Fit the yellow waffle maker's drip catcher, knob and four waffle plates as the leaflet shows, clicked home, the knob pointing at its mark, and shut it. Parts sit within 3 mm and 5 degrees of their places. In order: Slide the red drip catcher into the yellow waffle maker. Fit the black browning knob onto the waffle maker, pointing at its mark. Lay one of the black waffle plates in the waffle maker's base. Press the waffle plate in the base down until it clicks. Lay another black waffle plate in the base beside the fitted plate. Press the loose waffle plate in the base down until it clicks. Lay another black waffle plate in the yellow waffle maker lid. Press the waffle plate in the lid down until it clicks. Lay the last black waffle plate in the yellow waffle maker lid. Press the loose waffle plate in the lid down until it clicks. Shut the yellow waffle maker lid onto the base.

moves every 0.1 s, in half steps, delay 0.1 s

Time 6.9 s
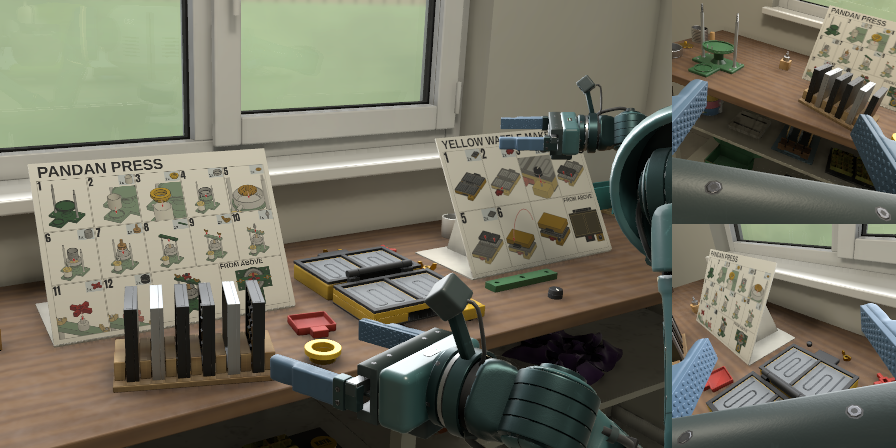C517 R575561604402507520519487597110e703565604 L501577416422507563563504577110e594617417

hold
R500494500 L500494500
R500482500e500482500 L500482500e500482500
R500464500e500464500 L500464500e500464500
R500450500e500452500 L500452500e500454498
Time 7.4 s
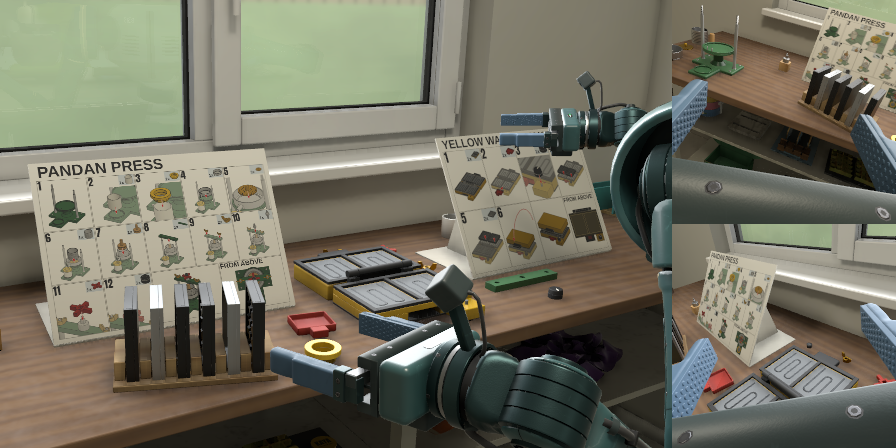C517 R575558605402507520519487597110e703563604 L501574416422507563563504577110e593616417

R500448500e498450502 L500448500e498454496
R500452500e500454502 L500452500e498456496
R500458500e500458500 L500458500e500458500
R500464500e500462498 L500462500e502460504
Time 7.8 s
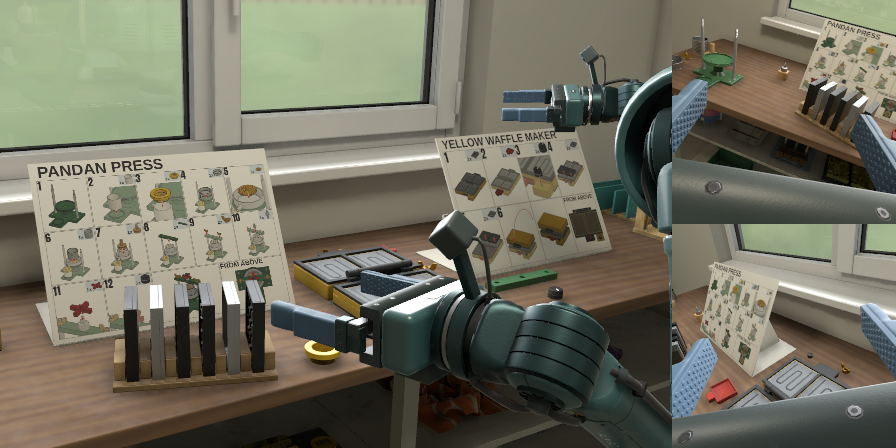C517 R575548605402507520519487597110e703553604 L501564416422507563563504577110e593606416

R500474500e502470496 L500474500e505464508
Re500484498
hold
hold
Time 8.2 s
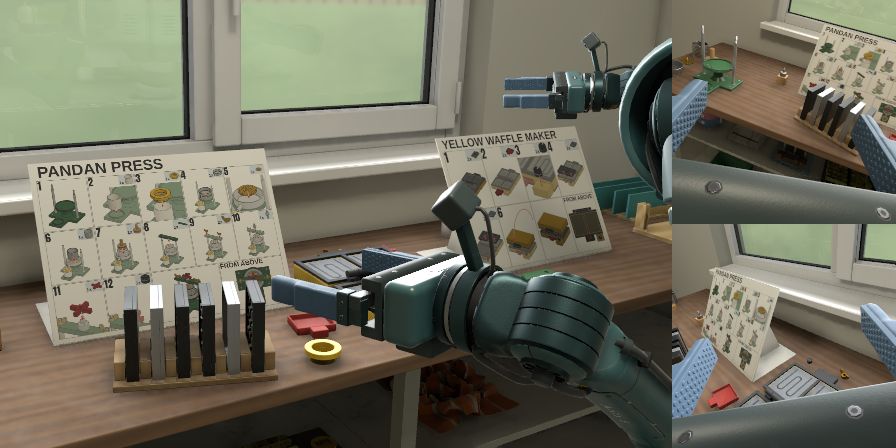C517 R575543604402507520519487597110e703547604 L501560416422507563563504577110e594599417

hold
hold
B500500499
B502501492
B504502479
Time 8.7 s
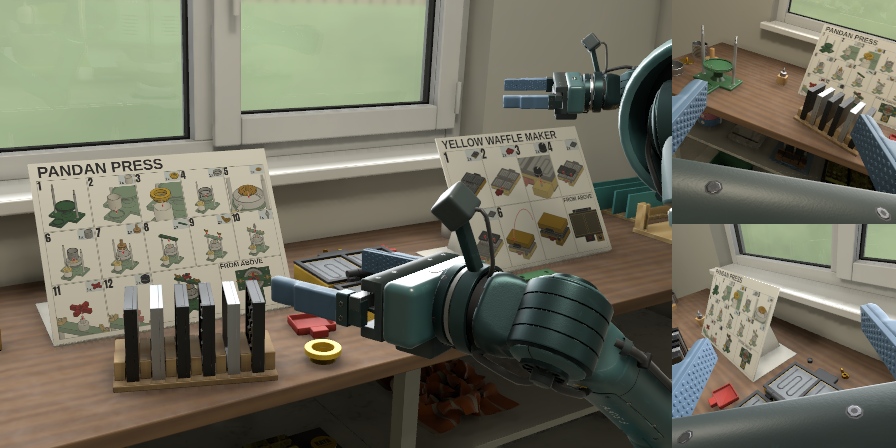C517 R575543605402507520519487597110e703547604 L501560416422507563563504577110e594600417

B507504465
B510505454
B512506444
B514507435
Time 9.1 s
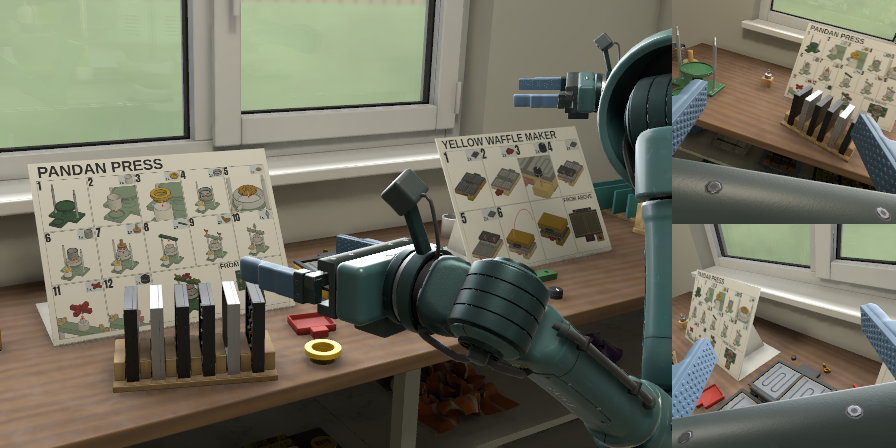C517 R583543610404507528527487595110e711547598 L492559430428507570570504571110e585600422

B515508428
B516508424
B517508421
B517508421
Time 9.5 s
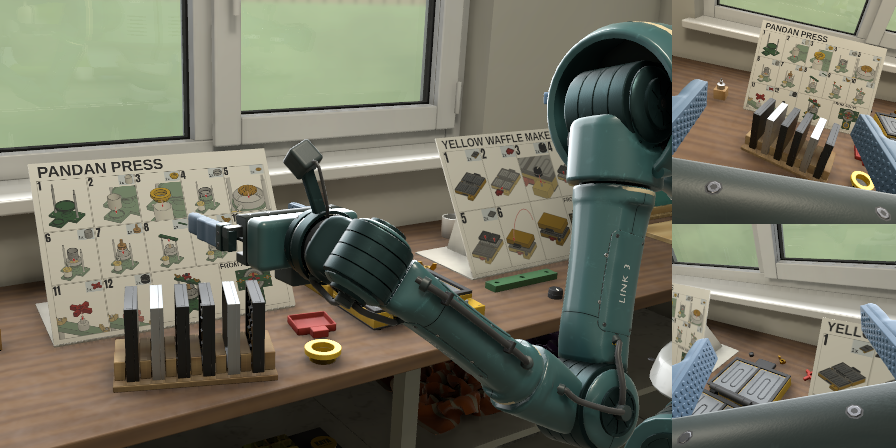C517 R603543621412507547546487588110e725547583 L477560462444507583583504556110e566600436

B516508424
B514507430
B513506437
B511505446
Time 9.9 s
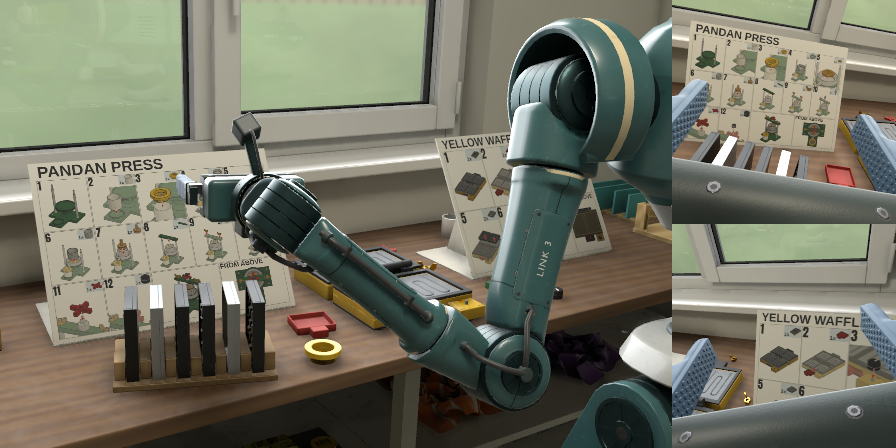C517 R627543628425507566564487575110e738547564 L468560501464507593593504536110e550600456

B509505457
B507504468
B504502481
hold
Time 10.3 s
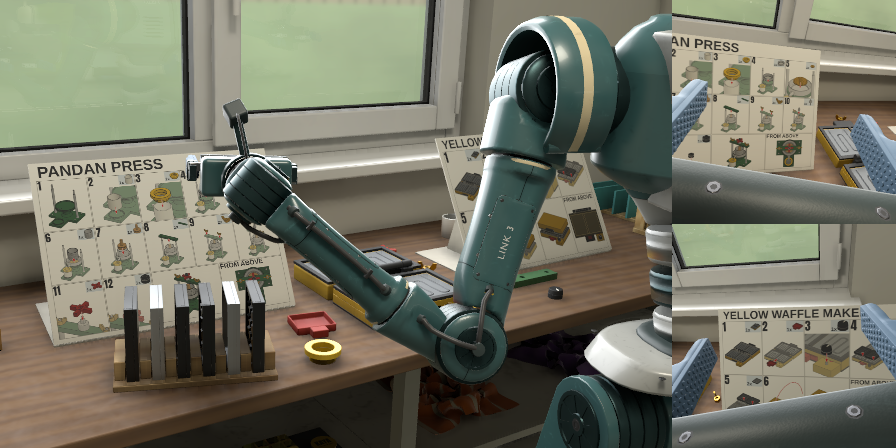C517 R642543629434507575574487566110e743547551 L468559525477507597597504523110e542600469

hold
hold
hold
hold
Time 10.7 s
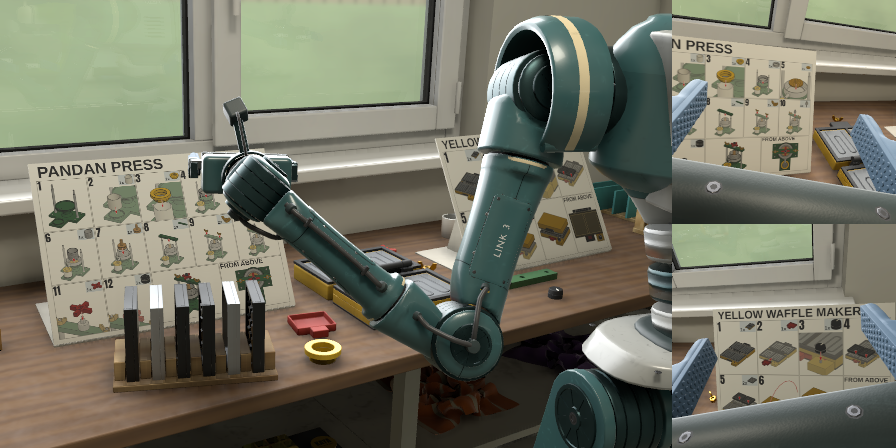C517 R643543629435507576575487565110e743547550 L468559527478507597597504522110e542600470

hold
L509504509498504500460
L518508521494510499460
L524512524488520497460
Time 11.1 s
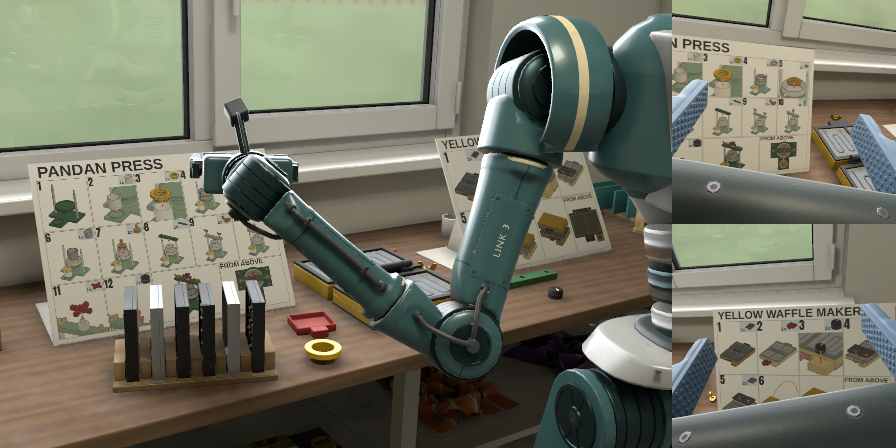C517 R643543629435507576575487565110e743547550 L469560528480508598598504520105e542600470

L526516522482528498460
L524520520480532500461
L524520520478534500500
L524520518478534502500
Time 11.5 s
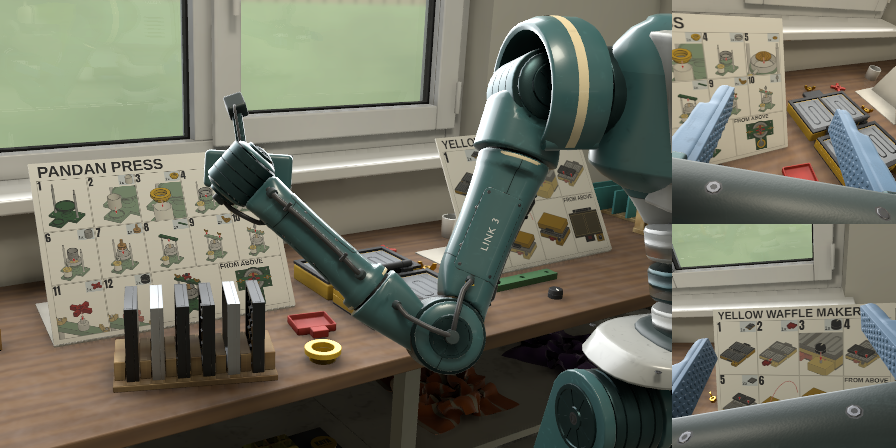C517 R643543629435507576575487565110e743547550 L474564533500520598600504499069e536596467

L524520518478532502500
L523522516478532504500
L521522514478532506500
L521522514479532508500
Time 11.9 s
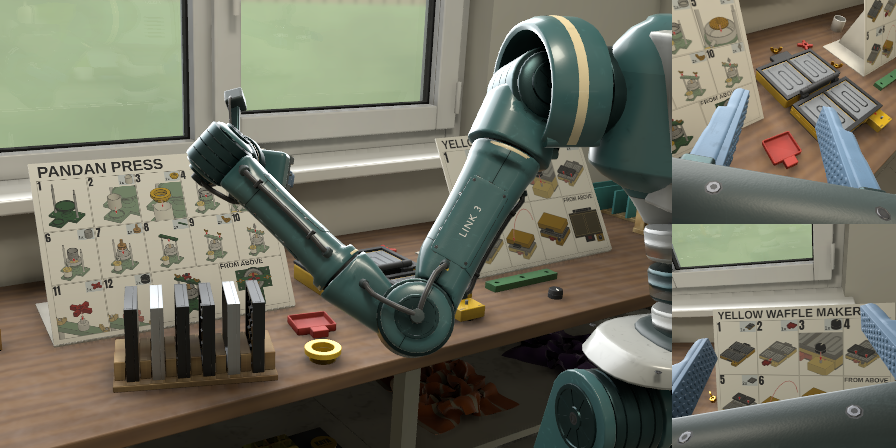C517 R643543629435507576575487565110e743547550 L479568537522536591597505475052e527590463

L521522514481530508500
L519522512481530510500e460460483
L519522512481530512500e458454479
L517524511481532512500
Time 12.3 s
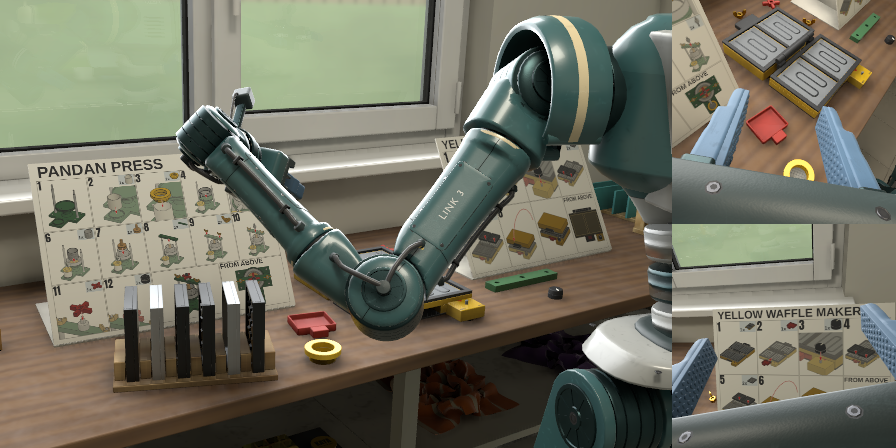C517 R643543629435507576575487565110e743547550 L483573540538551577588505453052e518584462

L517524511481532514500e457456496
L515522511483532515500e457448492
L517522511483530515500e462452497
L515522509483530515500
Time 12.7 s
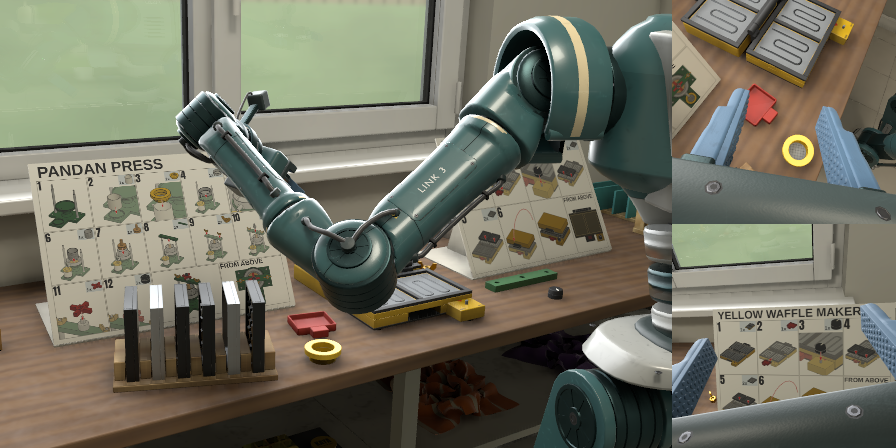C517 R643543629435507576575487565110e743547550 L487578542548564559574506433052e509574459

L513522509485530517500
L511524509487532517500
L513524509487532517500
L511522509488532519500
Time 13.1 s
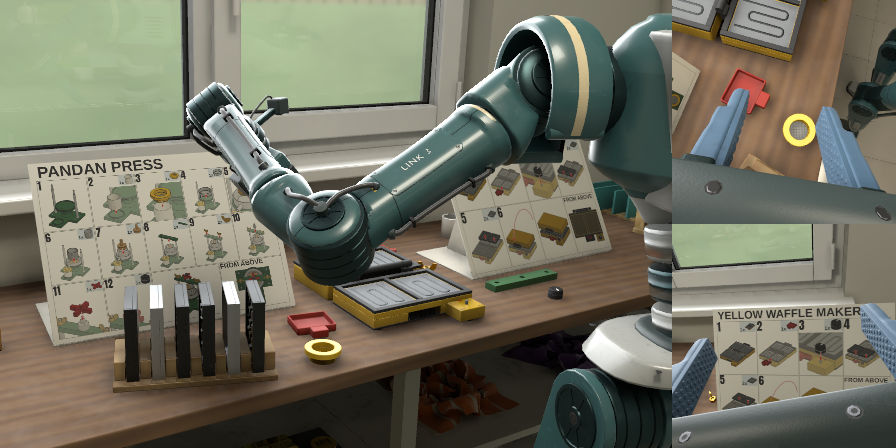C517 R643543629435507576575487565110e743547550 L490583544551576540556506417052e502567462

L511522509490532519500
L511524509492532519500
L509524509494532519500
L509522509494532519500
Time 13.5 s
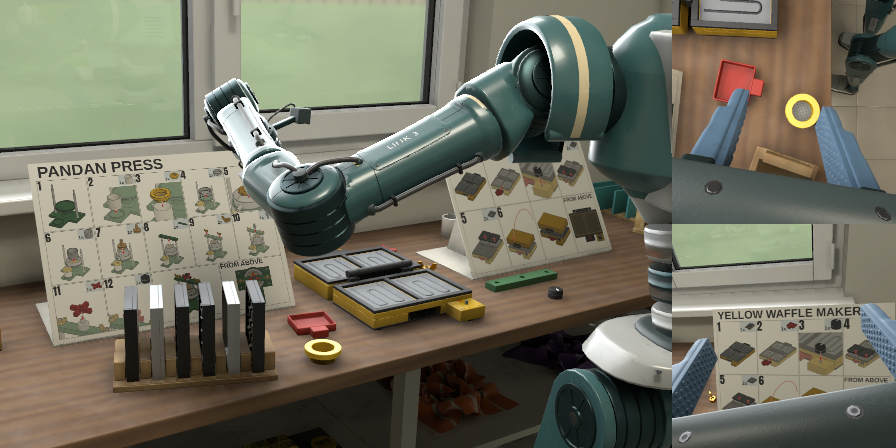C517 R643543629435507576575487565110e743547550 L492588546547585523534506406052e497560466

L507524509494532519500
L507524509496534518500
L507524509498534518500
L507524509498534518500
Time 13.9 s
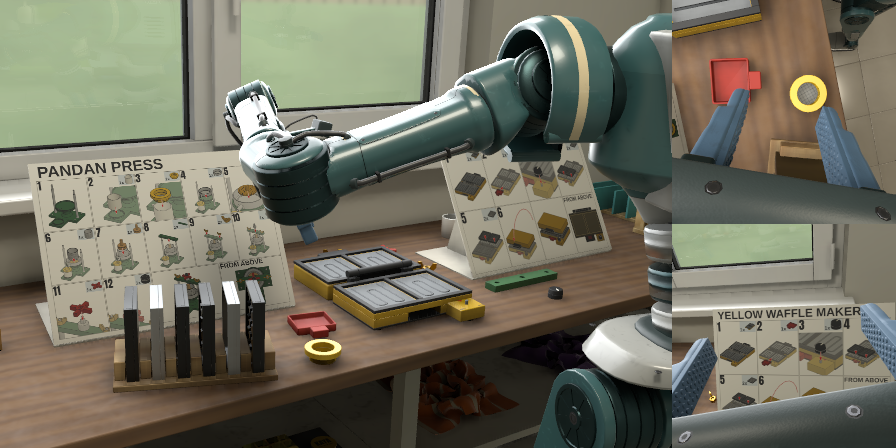C517 R643543629435507576575487565110e743547550 L494593548539592508510505401052e492553471

L507526509498534518500e482454520
L505524510500532518500e484458521
L505524510502532518500e486460523
L505526512501534516500e488464523
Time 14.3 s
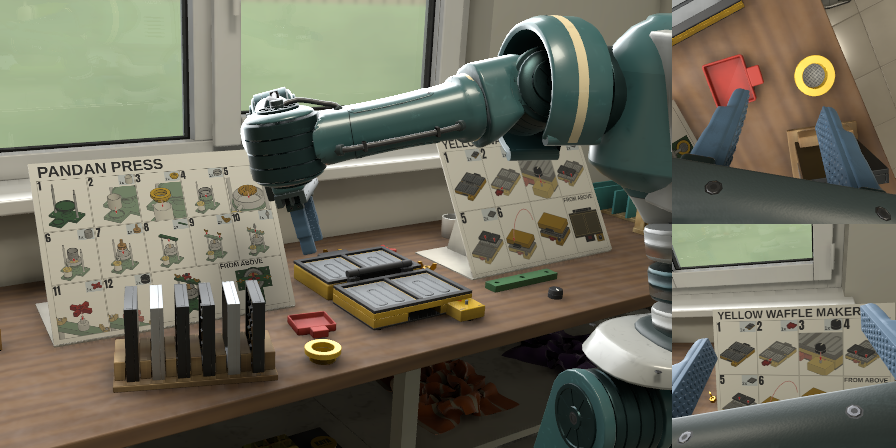C517 R643543629435507576575487565110e743547550 L495598550527596499484503401052e488544475

L505526510501536516500e492484525
L505526512503536516500e499518516
L505528512505534516500e503534516
L505528512505534514500
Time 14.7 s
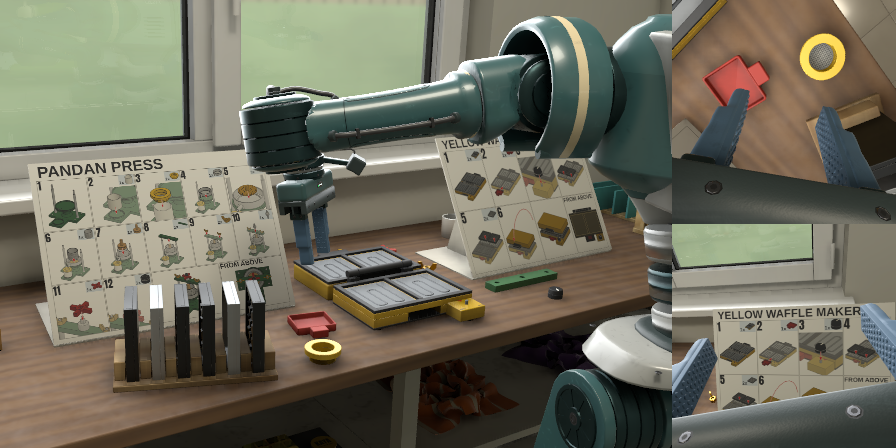C517 R643543629435507576575487565110e743547550 L496604552514599495459501409052e487541480

L505528510505534514500
L505530510505536514500
L503530510507536511500
L503530510507536511500
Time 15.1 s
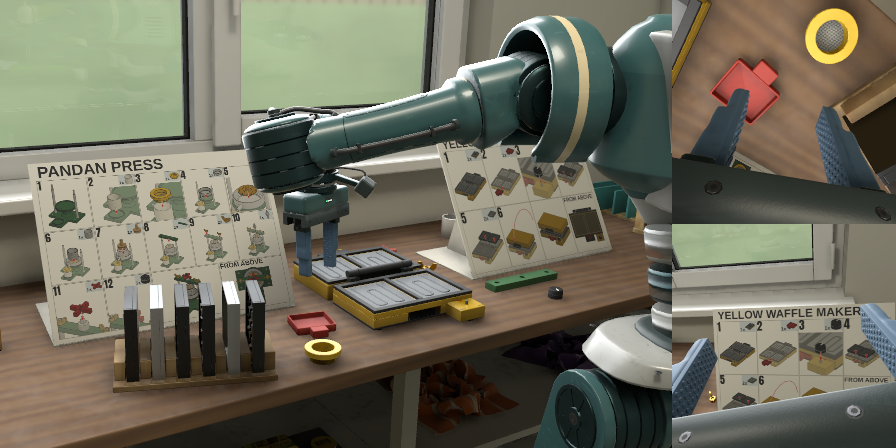C517 R643543629435507576575487565110e743547550 L497610554503600496437499422052e488547482

L503532510509536509500
L503532510509536507500
L503532508509536507500
L503530508513536507500
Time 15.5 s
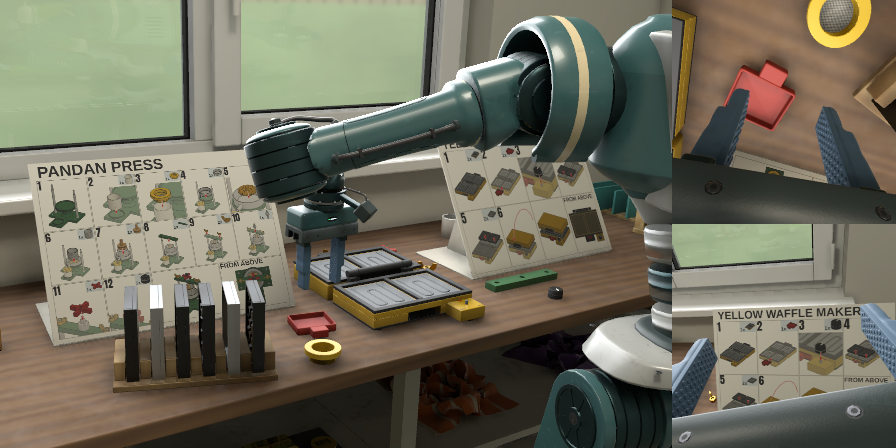C517 R643543629435507576575487565110e743547550 L497617556496600502419498441052e488550482

L502530506512534505500
L500534504510526503500
L502538504508518501500
L502524502504510500500
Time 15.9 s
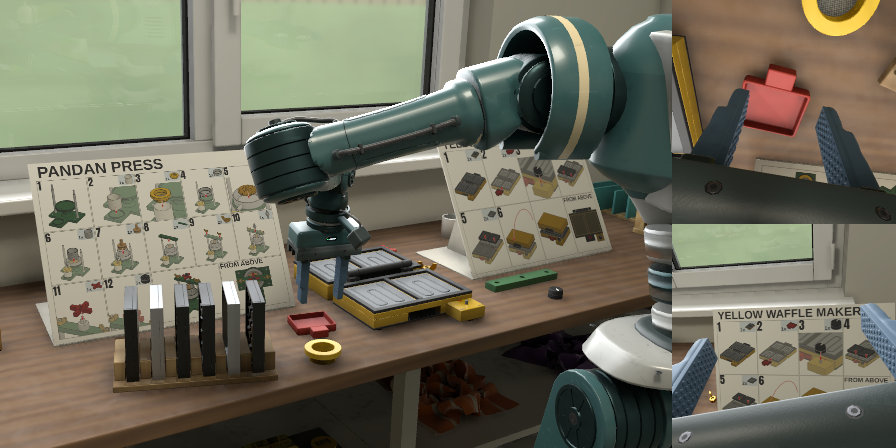C517 R643543629435507576575487565110e743547550 L498624558494599511408499461052e489550480

L500510502502504500500
hold
L500500500
L500502500500498500487
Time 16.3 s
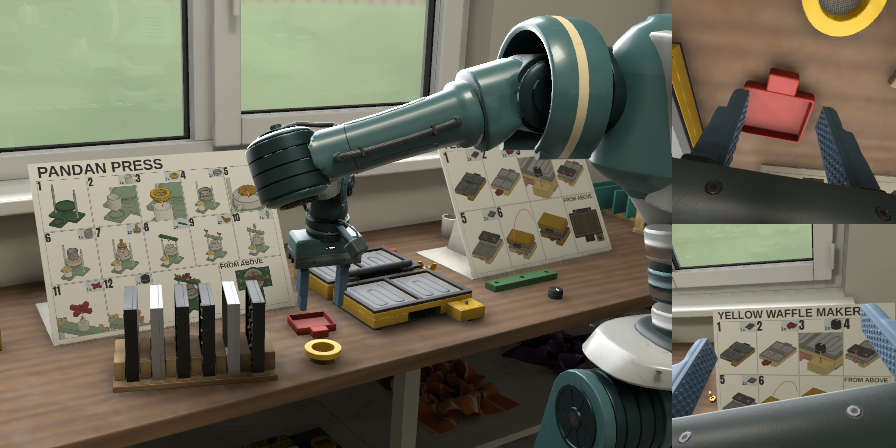C517 R643543629435507576575487565110e743547550 L498626558495599513407500464052e489551480

L502520500
L502538502
L502550502
L500548502
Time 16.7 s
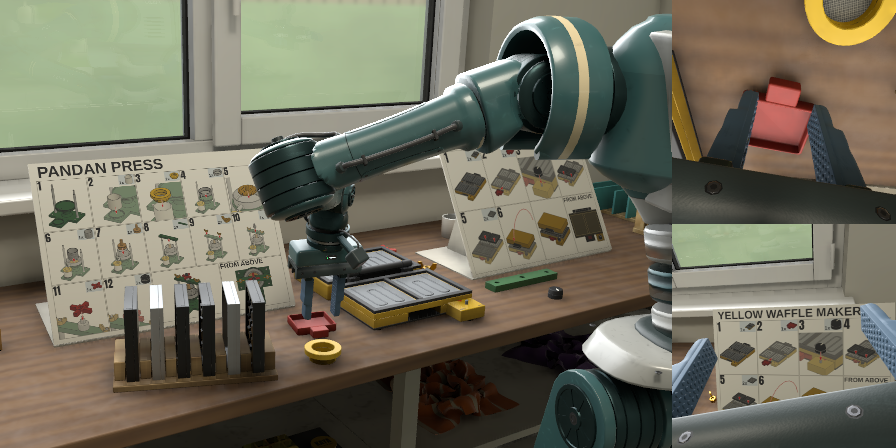C517 R643543629435507576575487565110e743547550 L498631558495599513407500463039e490555480

L500542500
L500528502
L500514500
L500504500
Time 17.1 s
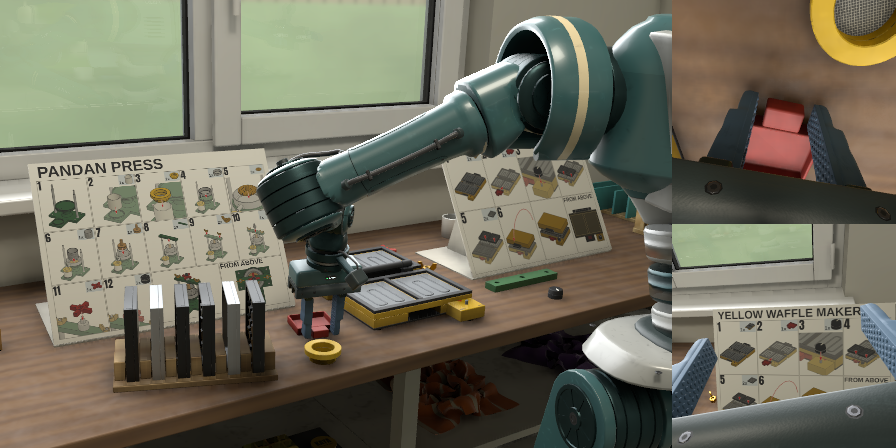C517 R643543629435507576575487565110e743547550 L498639558495599513407500463039e493561480

hold
L500500500502500500480
hold
hold
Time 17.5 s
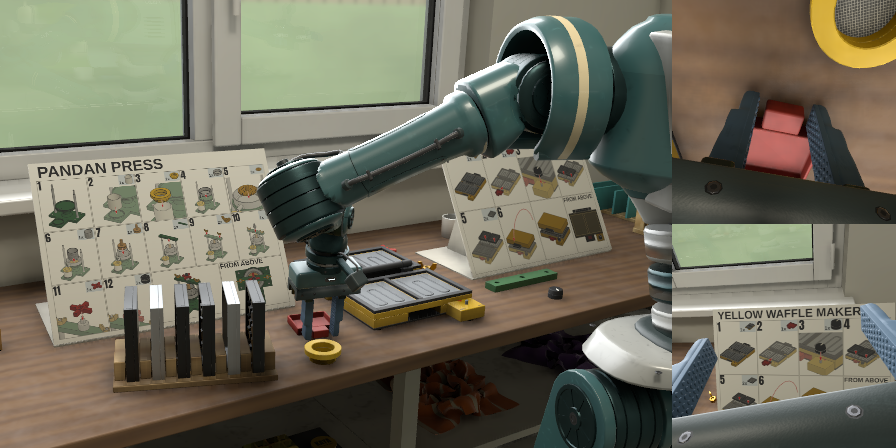C517 R643543629435507576575487565110e743547550 L498639558495599514407500463033e493561480

hold
hold
hold
L500478500
L502452500498498500490
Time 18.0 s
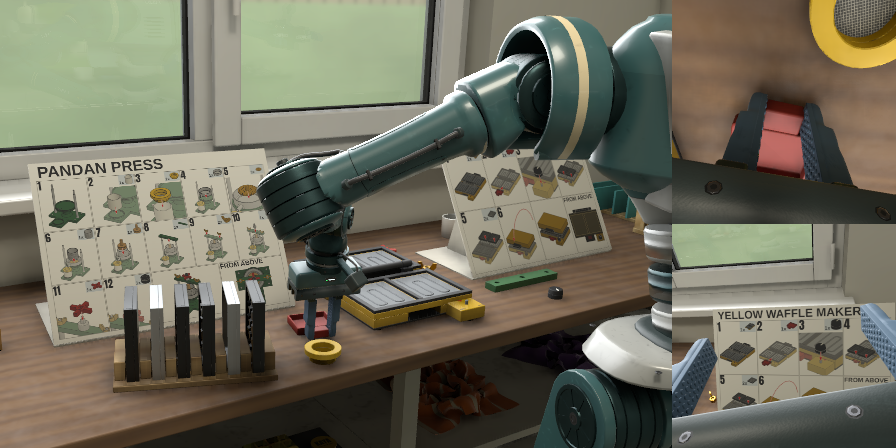C517 R643543629435507576575487565110e743547550 L498639558495599514407500463027e493561480

L508426499496492500500
L518410500496488500500
L536408501500486502500
L556416503504488504500
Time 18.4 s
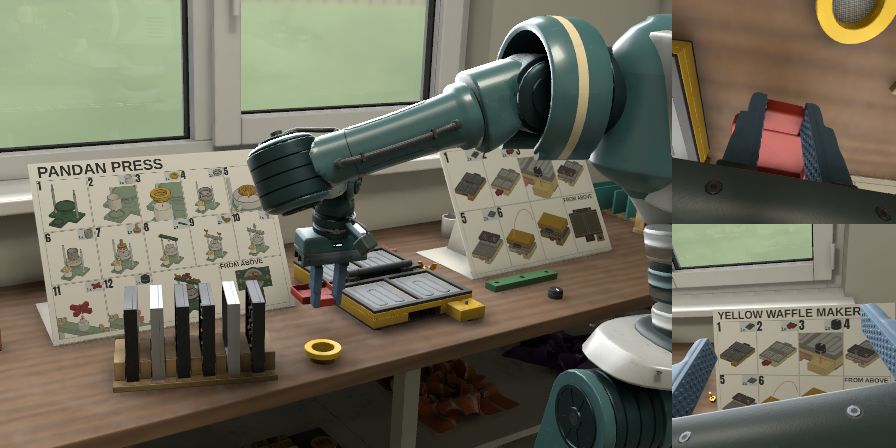C517 R643543629435507576575487565110e743547550 L501622558493599512410499457027e490553480

L577430504506490503500
L589446503506490501500
L597464504504490500500
L603480503502492498500
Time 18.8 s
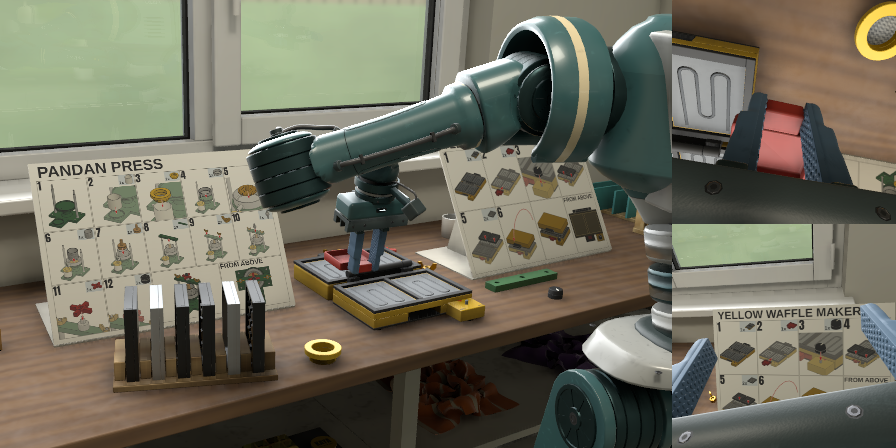C517 R643543629435507576575487565110e743547550 L517609559490598515414499450027e489553482

L605498503496494496500
L606512501489494493500e542582573
L604530499483494487500e534554575
L598546498479494486500e526530572
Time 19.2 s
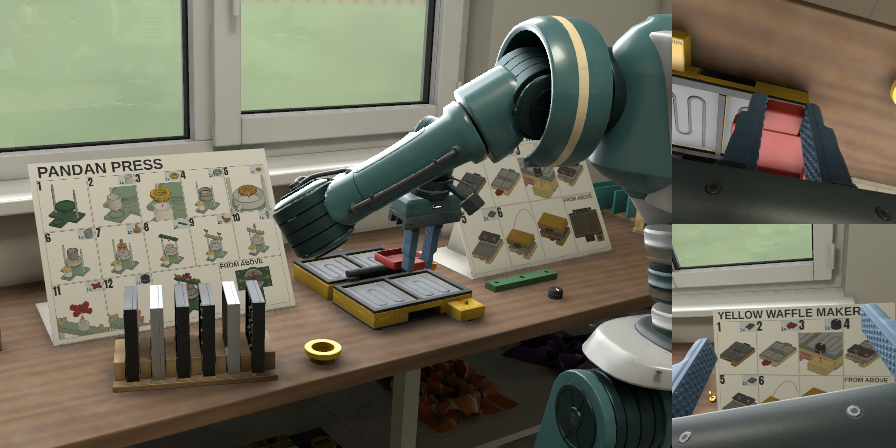C517 R643543629435507576575487565110e743547550 L540609559493599510416500445027e497571494

L580564495477494484500e524526552
L562574495479494484500e528532528
L538570495485496487500
L518552496491498493500
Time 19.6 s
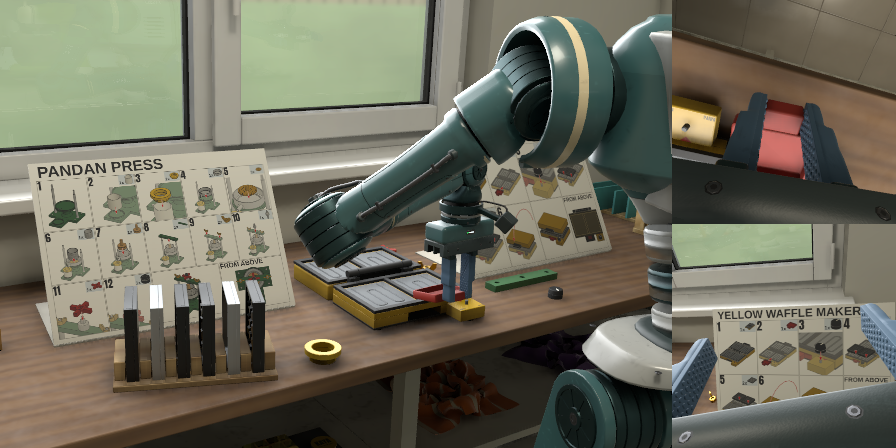C517 R643543629435507576575487565110e743547550 L555623558504600494419500442027e503578506

L506528499
hold
hold
hold
L497508506
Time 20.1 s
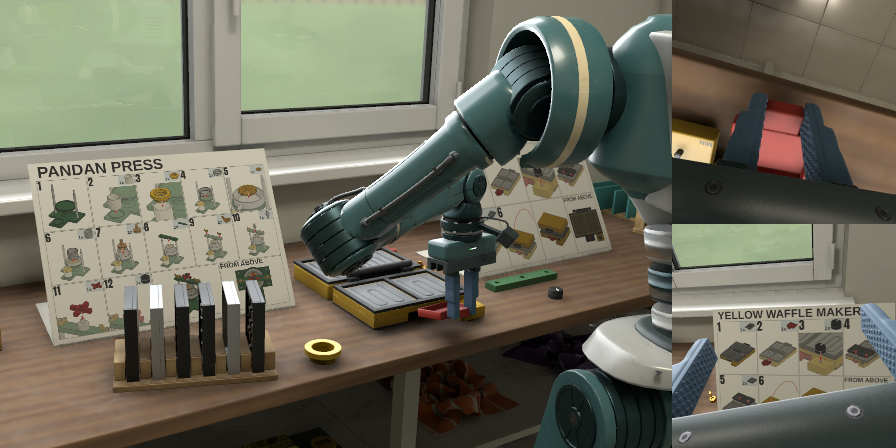C517 R643543629435507576575487565110e743547550 L557628558506600492419500441027e505580506

L495518510500498500500
L495522512
L497520512502498500500
L497512512
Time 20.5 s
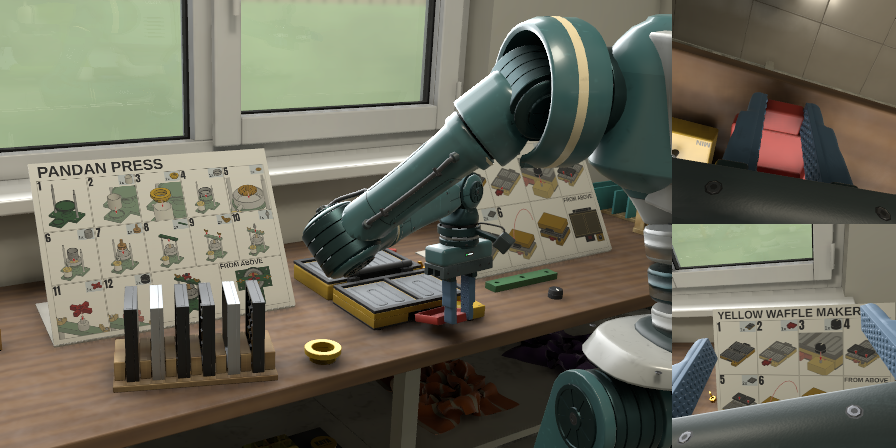C517 R643543629435507576575487565110e743547550 L556632560506599492420500441027e506581506

L497506510
L497502506
hold
hold
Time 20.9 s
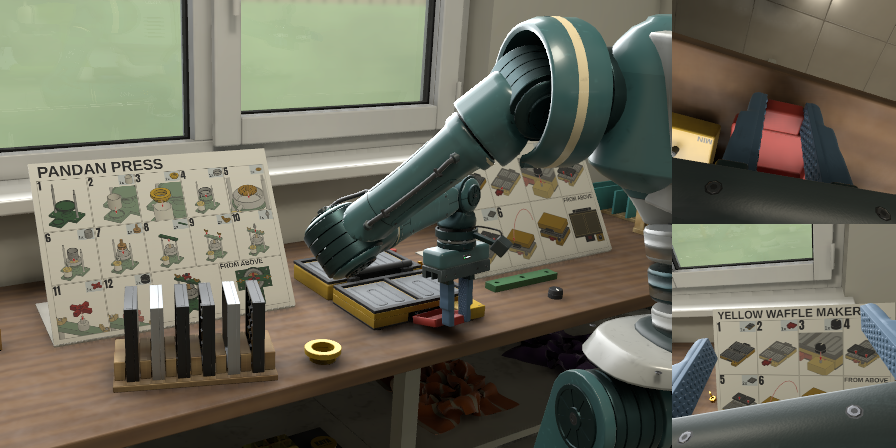C517 R643543629435507576575487565110e743547550 L555633562506600493420500440027e506582506

hold
L498498502
L494498504498502498500
L493498507
L495500506
L501500506502500502500
